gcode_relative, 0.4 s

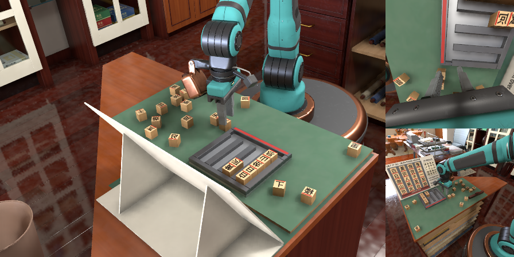R 530 313 788, 0 1 -100, 85 52 1, 36. Camera 1037 1113 1430, -37 -73 -58, -86 51 -9

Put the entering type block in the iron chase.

G91 G1 X-9.5 Y-19.7 Z-7.3 A0.4 B-0.1 C-10.2 S35.8
